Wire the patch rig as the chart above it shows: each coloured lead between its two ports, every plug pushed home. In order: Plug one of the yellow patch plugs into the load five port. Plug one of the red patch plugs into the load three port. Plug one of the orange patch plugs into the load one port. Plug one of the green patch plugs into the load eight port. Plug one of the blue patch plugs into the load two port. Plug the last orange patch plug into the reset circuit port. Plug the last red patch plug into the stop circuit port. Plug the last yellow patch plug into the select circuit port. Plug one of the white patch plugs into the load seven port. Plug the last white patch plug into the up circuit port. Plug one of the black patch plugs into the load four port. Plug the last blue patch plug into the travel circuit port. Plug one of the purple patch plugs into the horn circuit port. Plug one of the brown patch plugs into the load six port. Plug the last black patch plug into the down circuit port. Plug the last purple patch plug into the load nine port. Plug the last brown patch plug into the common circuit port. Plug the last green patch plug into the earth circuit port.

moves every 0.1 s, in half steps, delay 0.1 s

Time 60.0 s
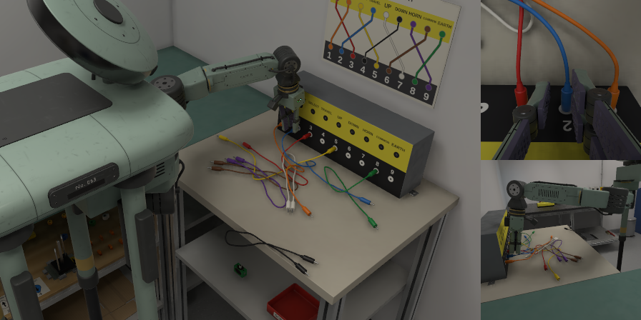C535 R549728621516598514436500577021e454682582

R512496375497572501500
R510498375497580503500e489508501
R509500377497586503500e497508501
R511500377499592504500e508512503
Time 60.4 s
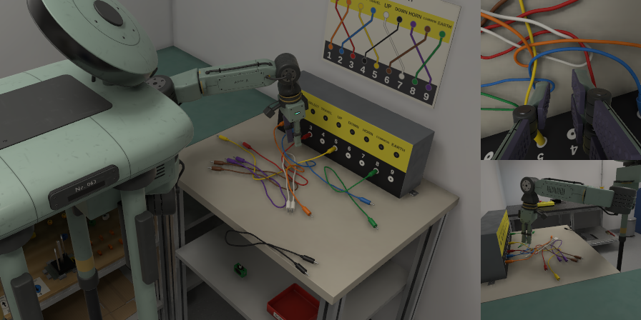C535 R551727599519598506475499597021e451683582

R510500379499594504500e524518504
R510500379499592504500e528514503
R511500377497590503500e539512502
R512500375499586504500e548506501
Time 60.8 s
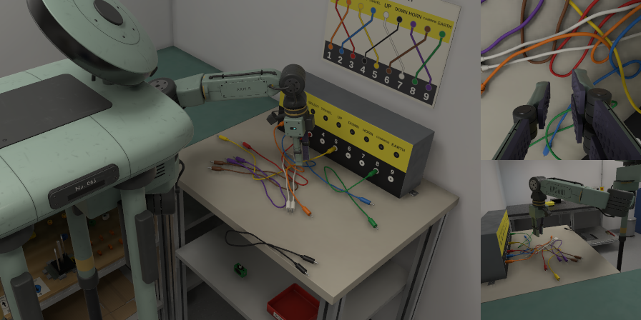C535 R553727574517598494539499592021e454686583

R510500379499578502500e551506500
R509504391499564502500
R505510420499542502500
R504512449500524500500
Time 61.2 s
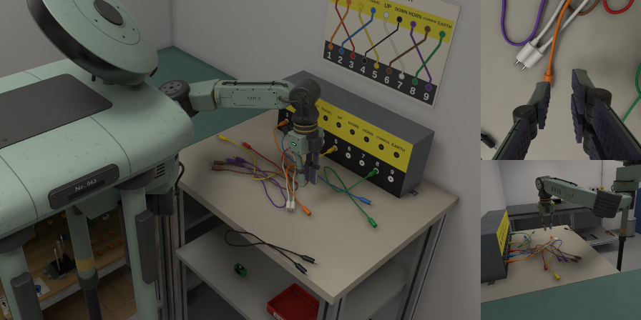C535 R554727549509599487582500557021e464687583

R502506480498510499500
hold
R500500500
hold
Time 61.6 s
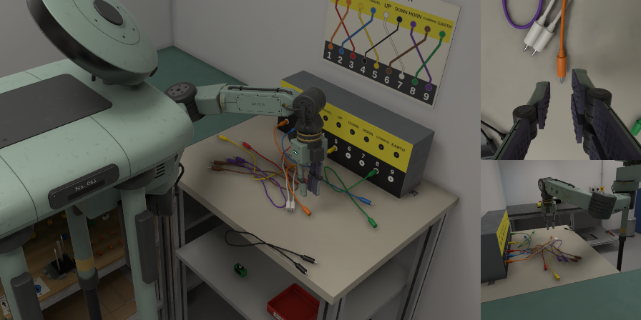C535 R555728542508599486588500548021e468688582

R499514502505500504500
R498540506514500509500
R498560506516500509500e518498497
R499566504515500507500e511504499
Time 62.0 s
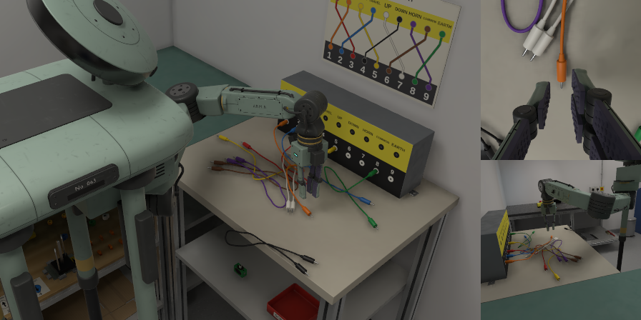C535 R555732543505599490588501548021e469688582

R499554504509500503500
R499538502
R500522500
R500512500
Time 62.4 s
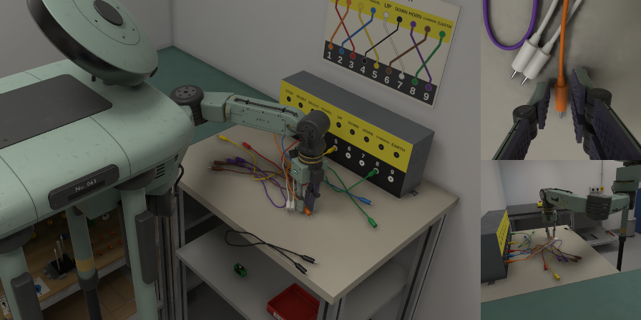C535 R555743543502600497588500548021e471690582

hold
hold
R500504500500500500479
hold
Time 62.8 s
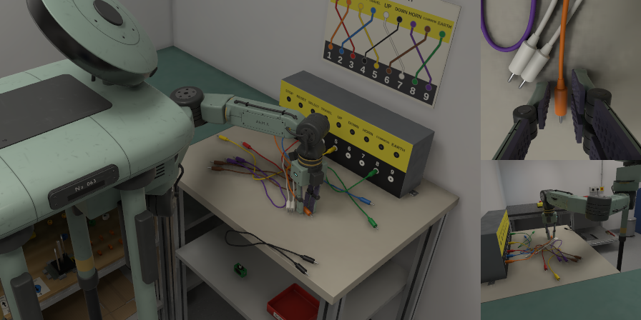C535 R554745543502600497588500548021e471691582

hold
hold
R498502499
hold
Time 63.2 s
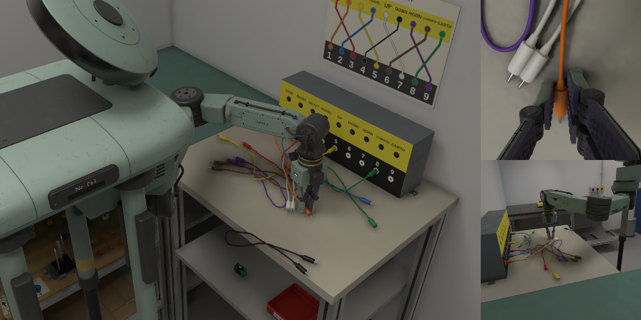C535 R555745543502600497588499548012e471691582

hold
hold
R499474504499496502500
R498446514499488502500
R493430542500472500500e479460499
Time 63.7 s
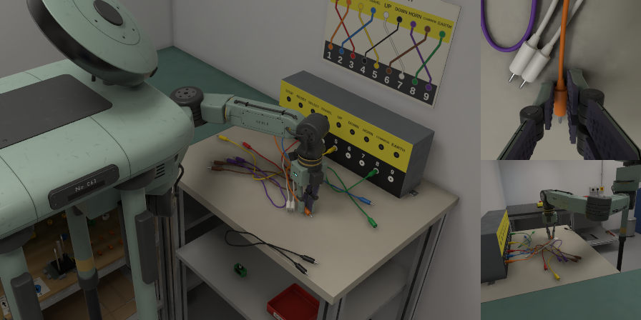C535 R554743543502600497588500548011e471690582

R486432569500454500500e462456500
R482442593498438499500e451466501
R480456605498430499500e454474499
R481464609500424500500e456476498
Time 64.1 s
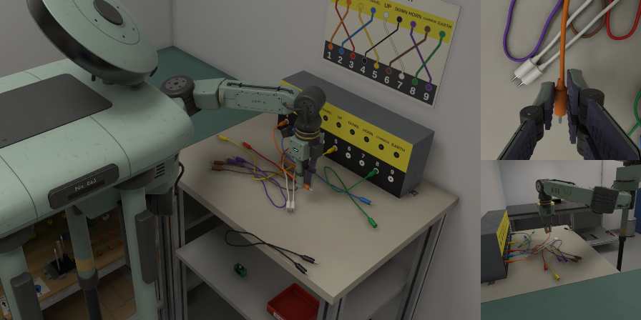C535 R551729559503600497564501576011e462682582

R478462611502418501500e463474496
R479462607502416501500e470472494
R479464609503416499500e481470494
R479464609503418499500e485470493
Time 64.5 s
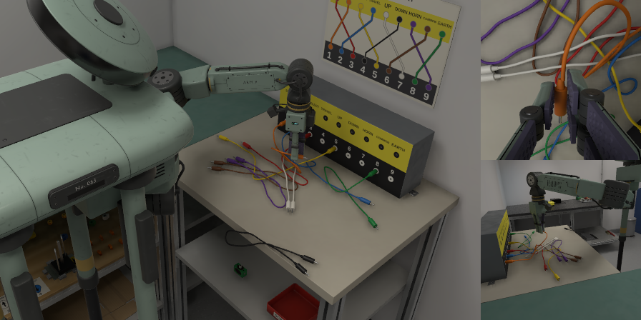C535 R548722579504600498518501598012e457678581

R478464611503418499500e494472494
R481464608502424501500e504476493
R483466608502430501500e516478495
R496474608502440501500e535484495
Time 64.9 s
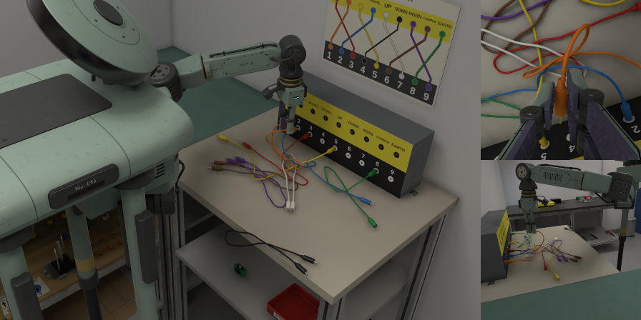C535 R544714602504600501461501592011e455672580

R510486604503452499500e554490497
R526500582503472499500
R531510552
R522510522504500501500
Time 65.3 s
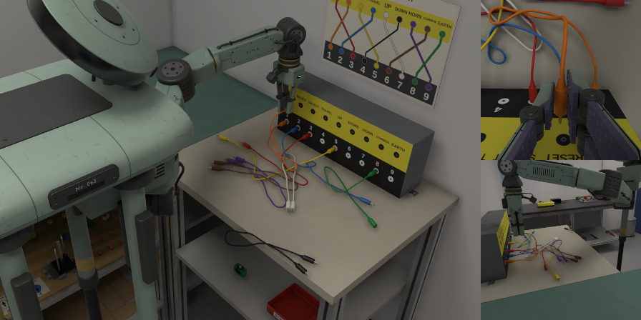C535 R545710623504600502431501573011e465670579

R510504508
hold
hold
R508504503
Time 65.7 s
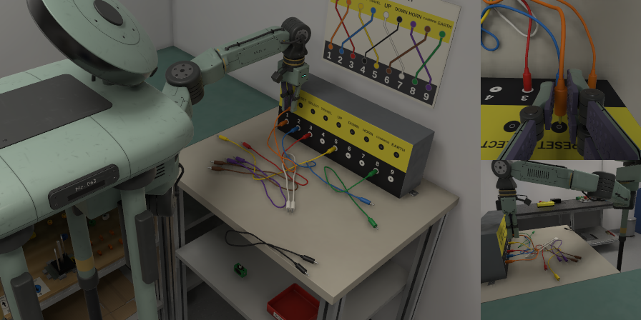C535 R548712626503600504431500572011e470671579

R510506508501502498500
R512506508
R508506507
R508504507
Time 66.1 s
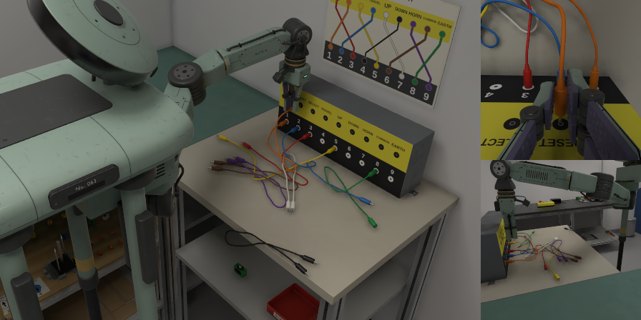C535 R550712627504600504432500573011e472672579

R510500509
R513500511
R515500511
R515500511
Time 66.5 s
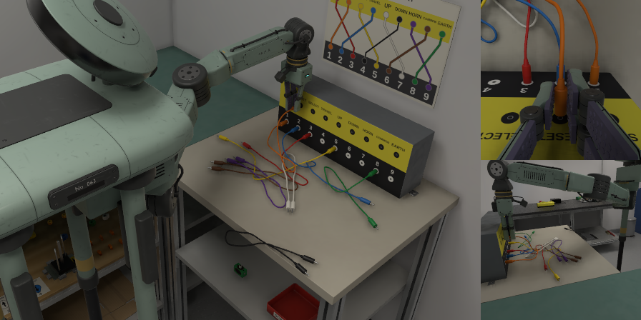C535 R551713629504600503432500573011e476672578

R517502512
hold
R510502508
R505502504
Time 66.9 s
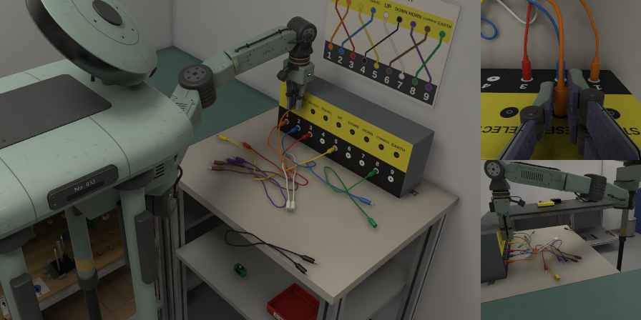C535 R552713630503600503432500573011e478673578

R503502499
R501502498
hold
hold
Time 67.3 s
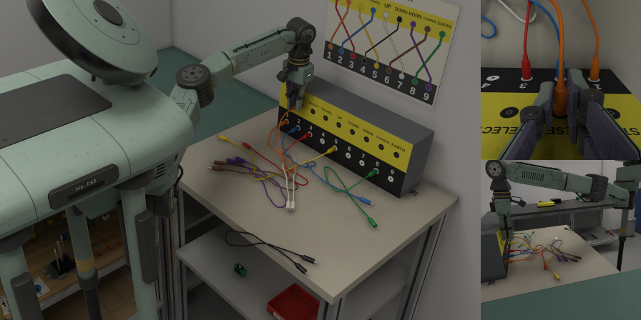C535 R552713630504600504432500573011e476673578

R501500498
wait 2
R501500498498502499514
R499500497498502499509
hold
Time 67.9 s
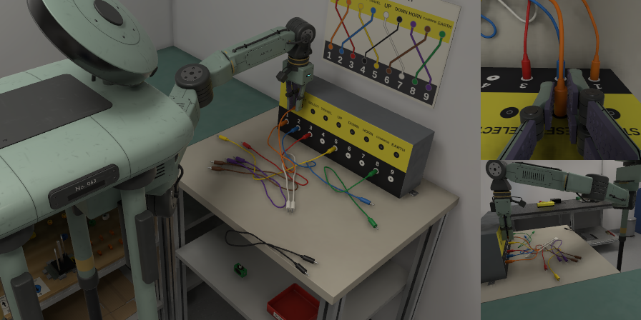C535 R552713630504600504432500573011e476673578

hold
R501500498
hold
R491488495
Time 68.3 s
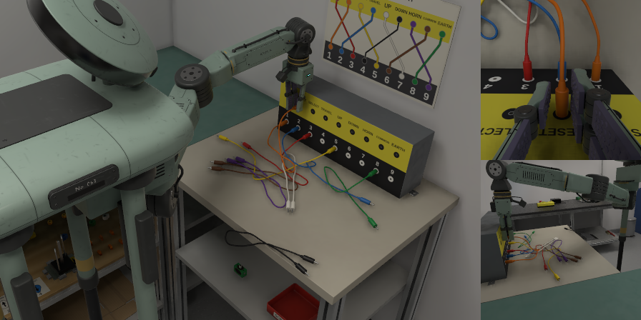C535 R552713629505600503432501574021e476673578

R473466487e468476500
R445460482502480501500e432470501
R414478480503444499500e394476503
R403506483503418497500e380488500
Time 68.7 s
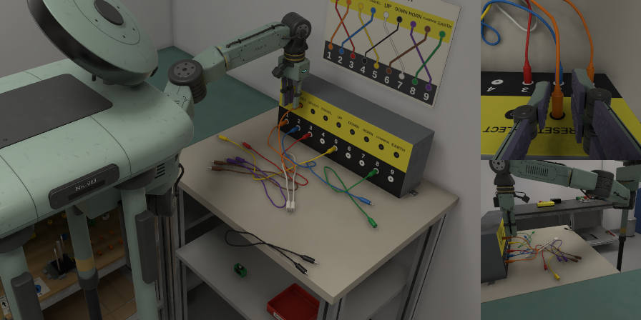C535 R546707627504600505429500570021e469669578

R406522486505408497500e392494496
R416528485505406497500e410496491
R420530486504404499500e423490485
R428540489506406502500e443494487
